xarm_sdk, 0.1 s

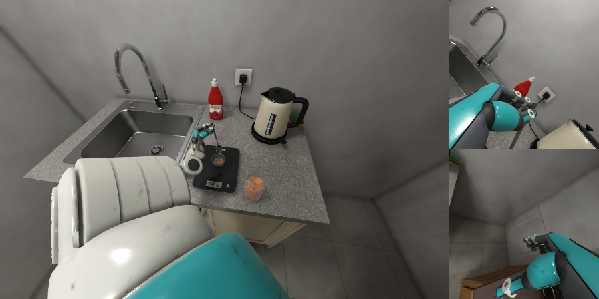R 358 -211 417, 0 0 -100, 100 -7 0, 63, tips 10 -8 81, 14 69 82, 3 70 83, -8 70 80, -19 69 68. L 263 407 204, 99 6 16, 5 -100 3, 0, tips 11 -26 82, 14 -35 83, 2 -33 83, -8 -29 80, -17 -30 72. Head 54 49. Camera 66 63 542, 38 52 -76, 80 -59 0
right.set_servo_cartesian([358.0, -211.4, 417.2, 179.9, -0.3, 86.1])
right.set_gripper_position(850)
right.move_thumb(9.8, -7.6, 81.3)
right.move_index(13.9, 69.4, 82.1)
right.move_middle(2.6, 69.8, 82.7)
right.move_ring(-8.3, 70.1, 80.3)
right.move_little(-18.6, 68.6, 67.6)
left.set_servo_cartesian([263.1, 407.2, 204.2, 11.3, -80.8, 171.8])
left.set_gripper_position(0)
left.move_thumb(10.7, -25.8, 81.8)
left.move_index(13.9, -34.9, 83.0)
left.move_middle(2.3, -32.8, 83.3)
left.move_ring(-8.2, -29.2, 79.6)
left.move_little(-17.5, -29.9, 72.0)
head.move(53.6, 49.4)

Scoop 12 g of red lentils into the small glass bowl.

right.set_servo_cartesian([357.7, -211.8, 417.2, 179.9, -0.3, 86.2])
left.set_servo_cartesian([271.8, 374.8, 238.7, 25.8, -80.1, 152.0])
left.move_thumb(11.1, -36.7, 77.8)
left.move_index(13.3, -28.2, 80.4)
left.move_middle(2.5, -29.4, 81.1)
left.move_ring(-7.9, -27.3, 78.9)
left.move_little(-17.4, -29.9, 72.0)
head.move(53.4, 49.4)
